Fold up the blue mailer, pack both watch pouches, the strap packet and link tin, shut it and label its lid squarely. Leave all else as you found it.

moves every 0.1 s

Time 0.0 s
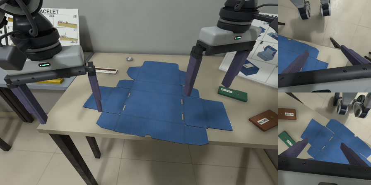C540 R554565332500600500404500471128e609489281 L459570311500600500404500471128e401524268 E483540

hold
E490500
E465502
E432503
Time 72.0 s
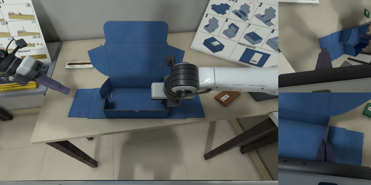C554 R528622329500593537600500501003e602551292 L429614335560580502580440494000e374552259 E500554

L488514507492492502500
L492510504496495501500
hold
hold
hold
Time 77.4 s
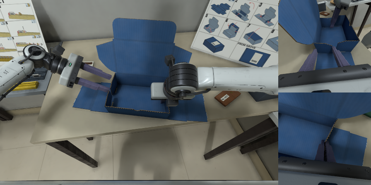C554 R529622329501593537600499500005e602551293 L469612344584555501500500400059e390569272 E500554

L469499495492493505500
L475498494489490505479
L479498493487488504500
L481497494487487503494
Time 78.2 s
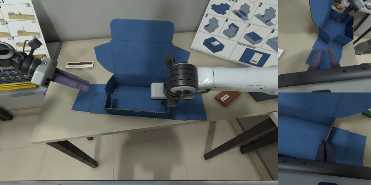C554 R528622329500593537600499500004e602551293 L449610338575565506534469411026e379560262 E500554

L486500497487488502500
L487502499487487503497
L488502500488488503500
L488502501488488503495
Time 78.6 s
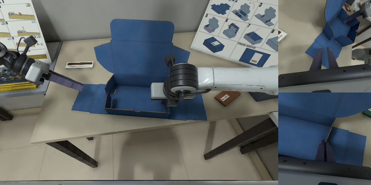C554 R528622329500593537600499500004e602551293 L443610337571570507551455427019e377557260 E500554

L489503501487488503500
L489503501487488503496
L489503501488488503500
L489503501488487503500
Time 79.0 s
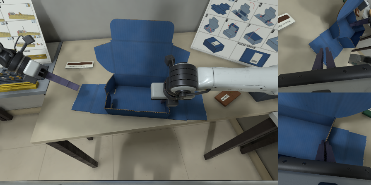C554 R528622329501593537600499500004e602551293 L438611338567574506565445448010e376555261 E500554

L489503501488487503500
L489502501488488503490
L489502501487488503500
L489503501487488503500
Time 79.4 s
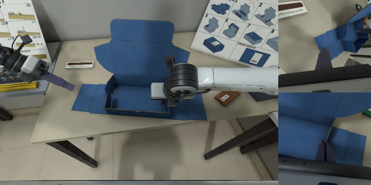C554 R528622329501593537600499500004e602551293 L433612338563578504576440474000e376554262 E500554

L489503501487488503500
L489506501489489503500
L488512501491491503500
L490513500494494502500
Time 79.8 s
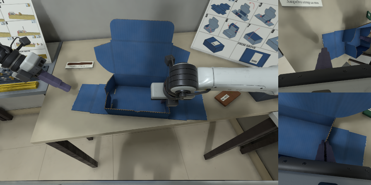C554 R528622329500593537600499500004e602551293 L428615338559581501581441497000e377554264 E500554

L495507500
hold
L500500501500500500500
hold
hold
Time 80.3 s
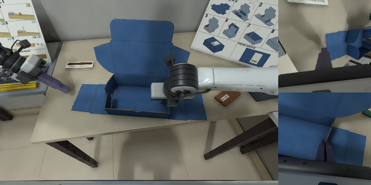C554 R528622329501593537600499500004e602551293 L427617338559581500581441500000e378554264 E500554

L505498503505506499514
L510496506511512499518
L513496507512514498500
L513497507512513498524
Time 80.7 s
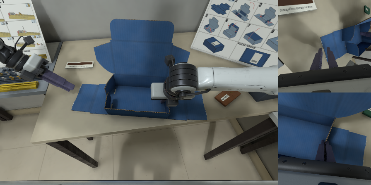C554 R528622329500593537600499500004e602551293 L431615341561580502578441478026e379555265 E500554

L512497507512513498500
L512496507513513498509
L512496507513513498500
L512496507512514498509
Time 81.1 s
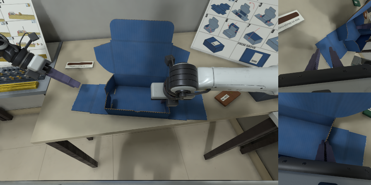C554 R529622329501593537600499500004e602551293 L437613344563577505569446451044e380556266 E500554

L512496507512514498500
L512496507512513498509
L512497507512513498500
L512497507512513498507
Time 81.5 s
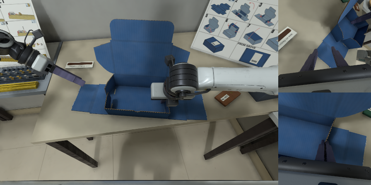C554 R529622329501593537600499500004e602551293 L442611347567574505555456429061e382558269 E500554

L513497506512513498500
L513498506512513498500e505501506
L514500507512513498500
L514501507513513499504
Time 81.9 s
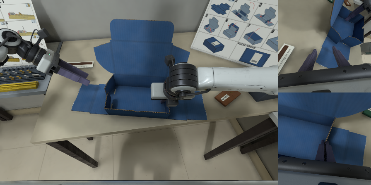C554 R529622329501593537600499500004e602551293 L448611349570571505537470412065e385559272 E500554

L515502506513513499500
L515502505512513498500
L514502506512513498500
L515502506512514498505
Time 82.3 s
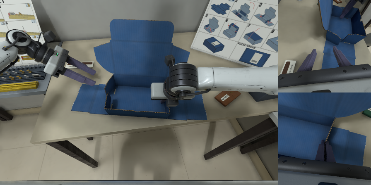C554 R529622329501593537600499500004e602551293 L455612352572569504518487402070e389562275 E500554

L516502505512514498500
L518502503511513497500
L524501496506512494500
L530499490502510491500
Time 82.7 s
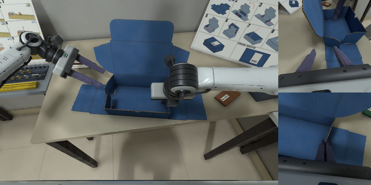C554 R529622329501593537600499500004e602551293 L464612351578563498497500400070e395565279 E500554

L530498491500507491500
L528499494500503492500
L527499496500501493500
L524499496499500494480
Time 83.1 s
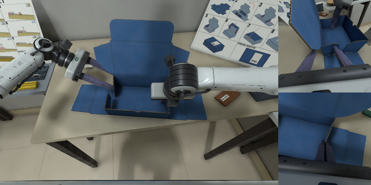C554 R529622329500593537600499500004e602551293 L477611349584553494492500400070e399569281 E500554

L514499494499500496500
L504500491
hold
L499500499
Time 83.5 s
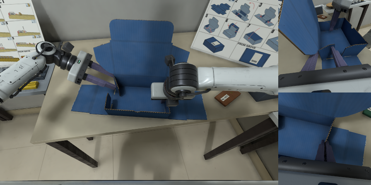C554 R529622329500593537600499500004e602551293 L479611346585551494493500400050e399571279 E500554

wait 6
L500501501
hold
hold
hold
L500500499
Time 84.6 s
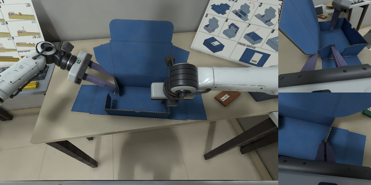C554 R529622329501593537600499500004e602551293 L479611346586551493492500400050e399571279 E500554

R499503500500499500528 L499500497500499501500
hold
hold
hold
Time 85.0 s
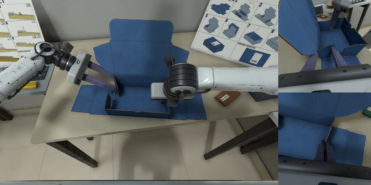C554 R529622329501593537600499500017e602551293 L478611345585552494493500400050e398571278 E500554

hold
L501501500
R499502500
R501498500505501500500
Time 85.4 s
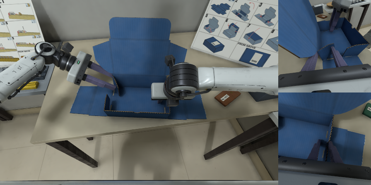C554 R529622329500593538600499501032e602551293 L478611345585552494493500400050e398571278 E500554

R502494500511503500500
R504490501514503500500
R505489501515503500500e502500499
R505489500515503499500
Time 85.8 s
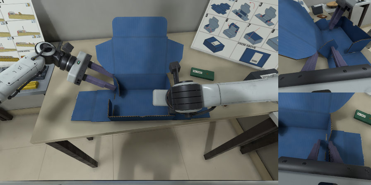C554 R531617329503583556600499496032e603552292 L478611345585552494493500400050e398571278 E500554

R504489500513503499500
R502494500508502500500
hold
R500500500
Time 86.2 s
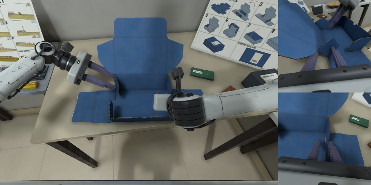C554 R531615329504576564600500494032e603553292 L478611345585552494493500400050e398571278 E500554

hold
hold
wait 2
L500500499
R500499500
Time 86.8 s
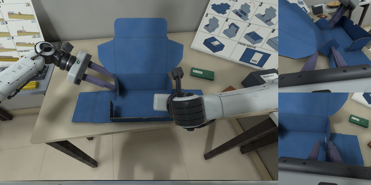C554 R531615329504577564600500494032e603553292 L478611345585552494493500400050e398571278 E500554

hold
hold
hold
R500500501 L500500501 B499500500
R500500504 L500500504 B497500500
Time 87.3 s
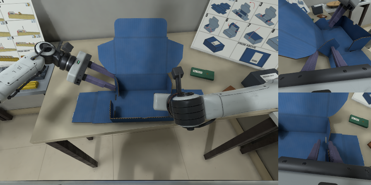C554 R531615329504577564600500494032e603553292 L478611345585552494493499400050e398571278 E500554

R500500507 L500500507 B493500500
R500500509 L500499510 B490500500
R500500511 L500499511 B488500500
R500500513 L500500513 B487500500
